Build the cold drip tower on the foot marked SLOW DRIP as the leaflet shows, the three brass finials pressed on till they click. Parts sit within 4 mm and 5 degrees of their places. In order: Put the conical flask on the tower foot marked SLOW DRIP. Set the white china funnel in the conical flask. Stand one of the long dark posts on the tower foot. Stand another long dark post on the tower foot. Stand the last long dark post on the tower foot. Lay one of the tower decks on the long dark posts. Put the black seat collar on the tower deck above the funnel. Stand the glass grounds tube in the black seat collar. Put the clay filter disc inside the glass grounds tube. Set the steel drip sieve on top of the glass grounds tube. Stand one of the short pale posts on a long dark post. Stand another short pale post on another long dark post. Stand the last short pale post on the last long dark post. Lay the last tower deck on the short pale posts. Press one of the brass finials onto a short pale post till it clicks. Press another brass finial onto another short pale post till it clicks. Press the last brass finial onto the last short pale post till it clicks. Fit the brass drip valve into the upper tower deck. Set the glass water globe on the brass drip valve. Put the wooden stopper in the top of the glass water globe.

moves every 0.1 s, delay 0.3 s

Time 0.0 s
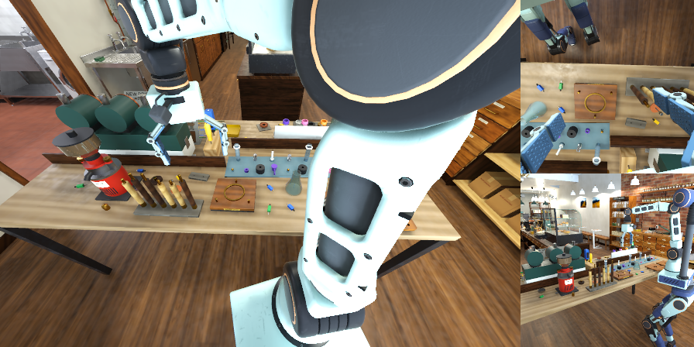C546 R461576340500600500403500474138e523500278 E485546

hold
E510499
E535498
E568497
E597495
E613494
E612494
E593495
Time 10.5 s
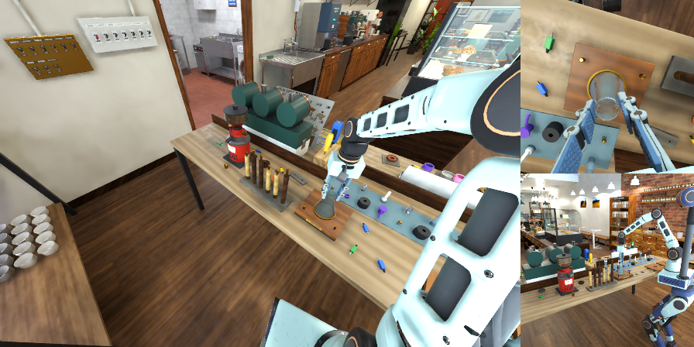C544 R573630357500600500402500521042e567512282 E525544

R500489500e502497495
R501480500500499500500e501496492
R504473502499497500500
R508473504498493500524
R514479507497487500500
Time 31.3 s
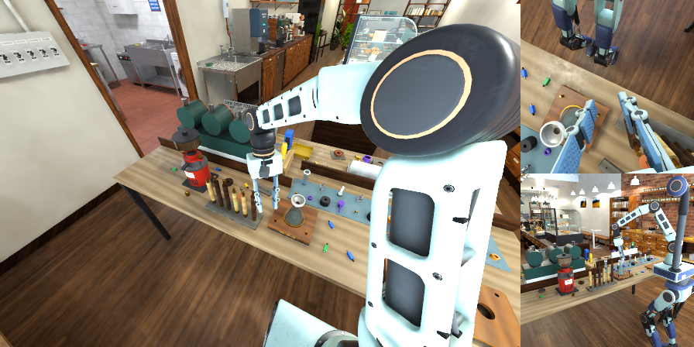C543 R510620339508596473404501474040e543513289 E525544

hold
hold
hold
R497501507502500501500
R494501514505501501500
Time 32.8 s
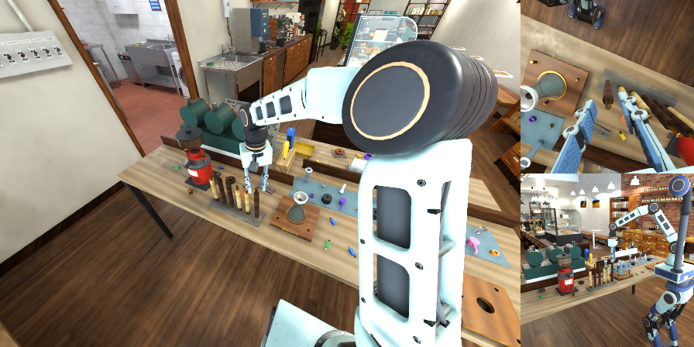C544 R501622361500600498402500478040e540516292 E525544

hold
hold
R500500501
R501500501
R501500501
hold
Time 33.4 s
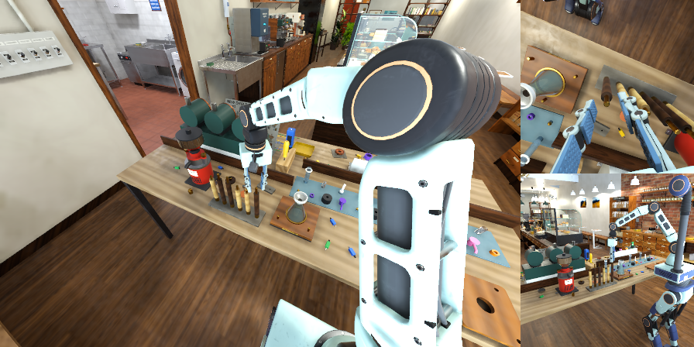C544 R500622361500600500402500478040e540515292 E525544

hold
hold
R500505499
R500512499
R500519499500500499500
R500524499
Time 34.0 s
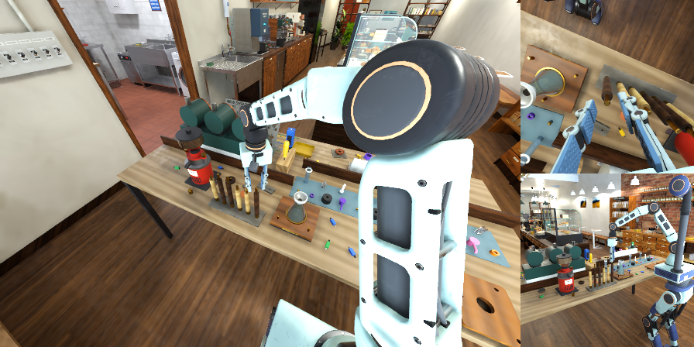C544 R500622362500600500402500478040e540516292 E525544

R499524499
R500521500
R500516500
R500512499
R500506500
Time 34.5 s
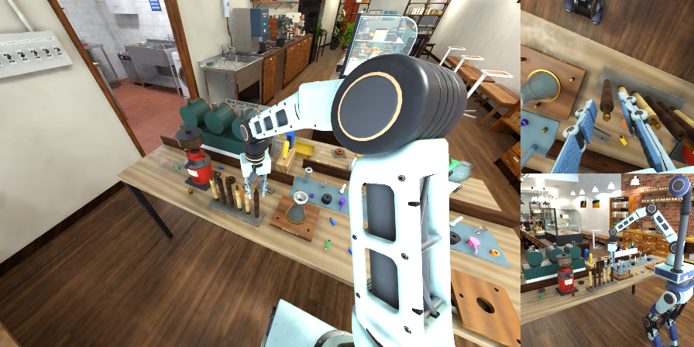C544 R500633361501600500402500478040e539518295 E525544

hold
hold
R500500500500500500470
hold
hold
hold
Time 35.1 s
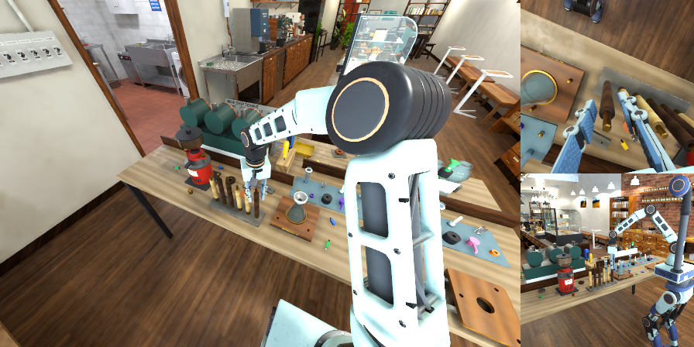C544 R500638361501600500402501478040e538520298 E525544

hold
hold
R500499500
R500494500
R500488500
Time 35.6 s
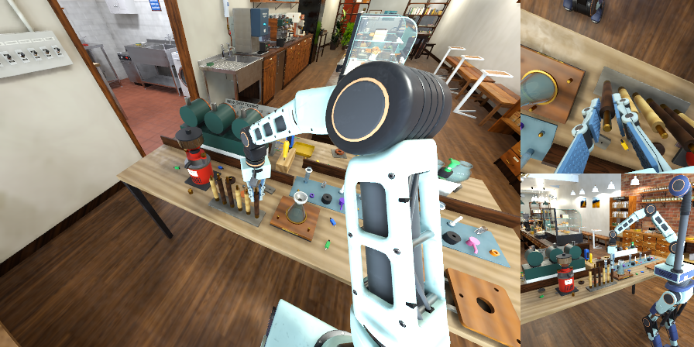C544 R500638361501600500402501478021e538520298 E525544

R500483500
R500481500
R500482500
R500485500
R500491500
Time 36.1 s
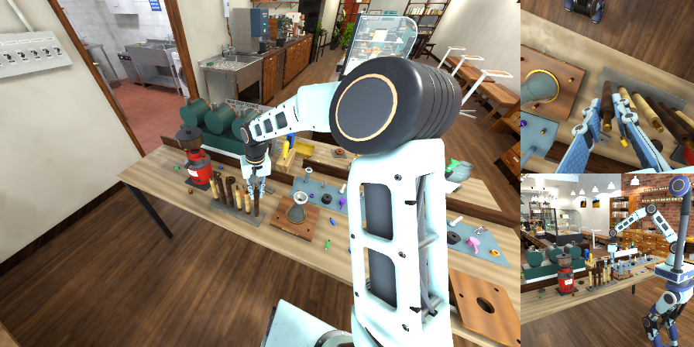C544 R500633361500600500402500478021e539519296 E525544

hold
hold
hold
R506499504500501500500
R513497509500502500500
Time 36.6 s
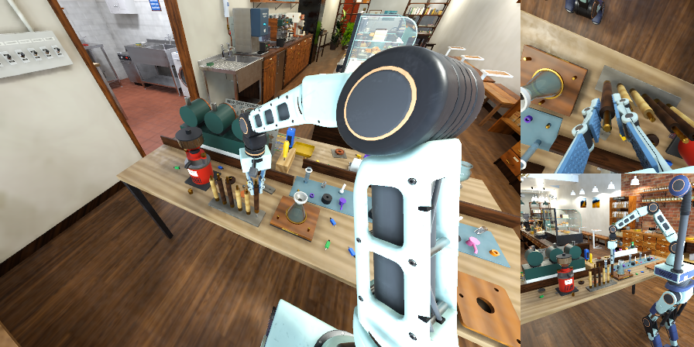C544 R500627361500600500402500478021e539517293 E525544

R523495515500503500500
R532493520500504500500
R538493523500506501500
R542493524500506500500
R544494522500506500500
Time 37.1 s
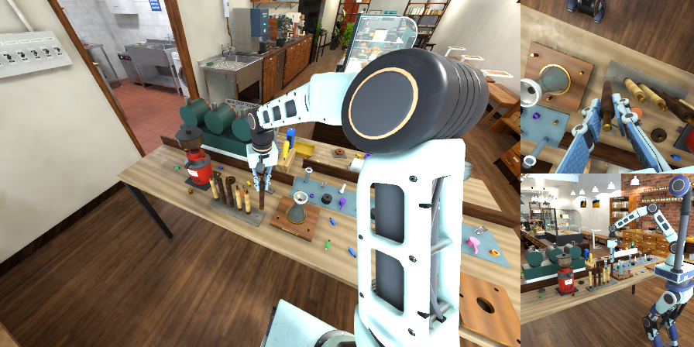C544 R508625366501600500402501482021e541517294 E525544

R545495519500507500500
R547497515501507500500
R547499510501507500500
R545502501500506499500
R539506493500505499500
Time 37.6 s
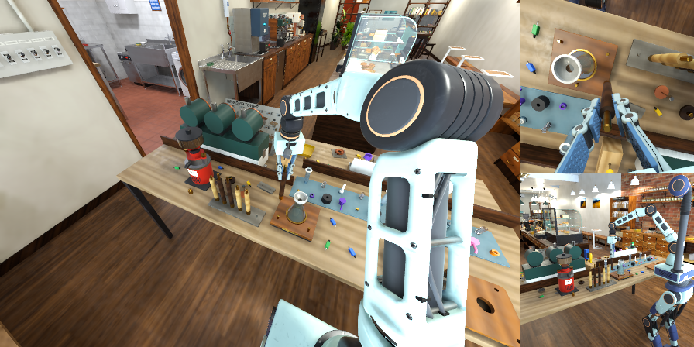C544 R531622378499600499400499494021e549520298 E525544

R528507490500504500500
R517504490500503500500
R507502494
hold
hold
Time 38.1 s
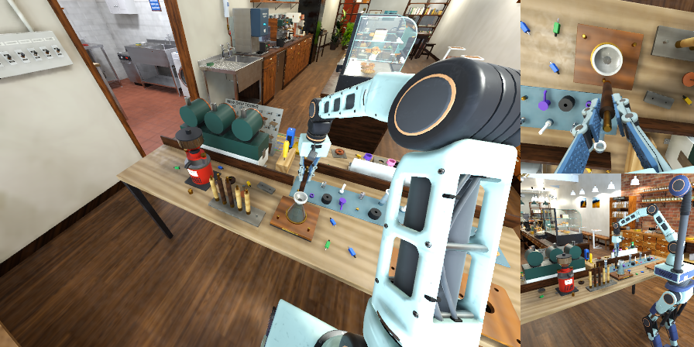C544 R551625376499600500400499504021e557519296 E525544

hold
R500500500
R500502500
R500504499
R500505499
R500505499
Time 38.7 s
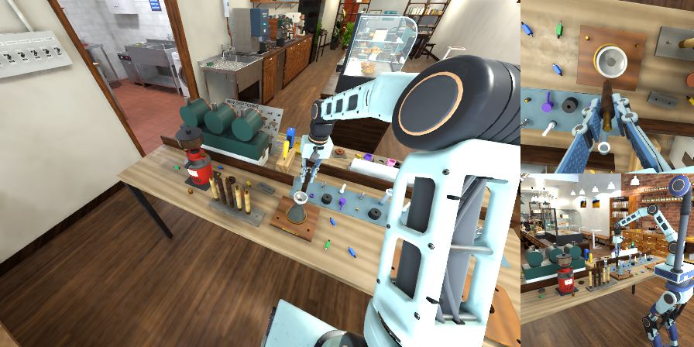C544 R553625375500600500400500504021e558519295 E525544

R500505499
R500505499
R500505500
R500505500
R500504500
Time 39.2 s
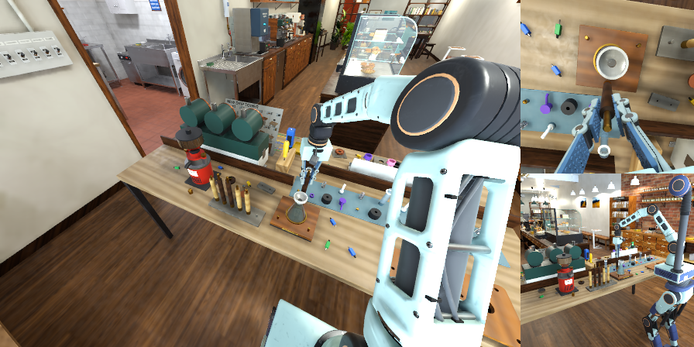C544 R553628375500600500400500504021e558519296 E525544

R500504500
R500505500
R500505500
R500505500
R500505500
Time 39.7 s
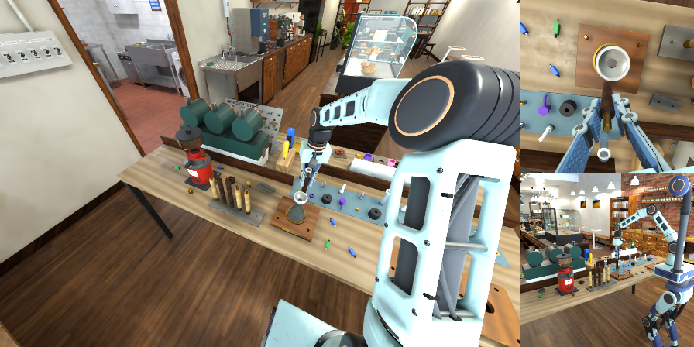C544 R553631375500600500400500504021e558520297 E525544

R500505500
R500505499
hold
hold
hold
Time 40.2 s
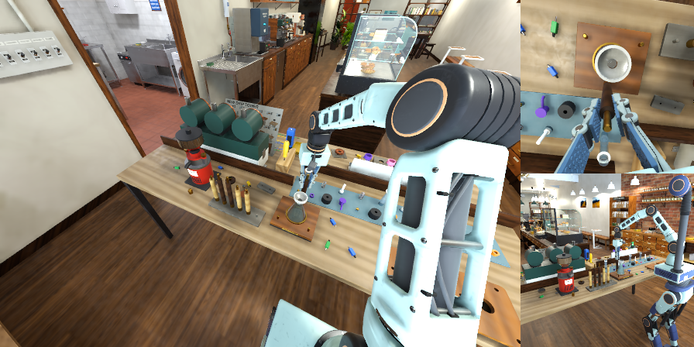C544 R553634375500600500400500504021e558521298 E525544

R500501500500500500513
hold
hold
hold
R500499501
